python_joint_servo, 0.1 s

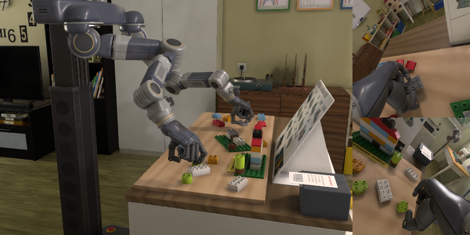R joints -26 80 114 104 -33 -67 -94, 470 -344 69, 0 0 -100, 100 -10 0, 23, tips 16 20 106, 17 73 107, 6 43 74, -9 41 66, -22 39 59. L joints 40 45 -73 82 8 -84 70, 571 248 44, -1 1 -100, -79 -61 0, 16, tips 17 -25 106, 17 -67 107, 6 -44 69, -10 -41 61, -21 -40 55. Torso joints 602. Base. Camera 716 -1287 456, -27 93 -24, 96 28 -1
right.servo_j([-0.452, 1.391, 1.995, 1.817, -0.573, -1.162, -1.632])
right.gripper.move(0.023)
right.move_thumb(0.016, 0.020, 0.106)
right.move_index(0.017, 0.073, 0.107)
right.move_middle(0.006, 0.043, 0.074)
right.move_ring(-0.009, 0.041, 0.066)
right.move_little(-0.022, 0.039, 0.059)
left.servo_j([0.699, 0.787, -1.276, 1.432, 0.140, -1.459, 1.222])
left.gripper.move(0.016)
left.move_thumb(0.017, -0.025, 0.106)
left.move_index(0.017, -0.067, 0.107)
left.move_middle(0.006, -0.044, 0.069)
left.move_ring(-0.010, -0.041, 0.061)
left.move_little(-0.021, -0.040, 0.055)
torso.move(0.602)
base.move(0.000, 0.000, 0.000)

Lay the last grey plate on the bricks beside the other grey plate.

right.servo_j([-0.453, 1.395, 1.995, 1.818, -0.580, -1.158, -1.625])
right.move_thumb(0.017, 0.021, 0.107)
right.move_index(0.016, 0.074, 0.108)
left.servo_j([0.564, 0.812, -1.265, 1.421, 0.149, -1.507, 1.275])
left.gripper.move(0.014)
left.move_index(0.017, -0.066, 0.107)
left.move_little(-0.021, -0.040, 0.056)
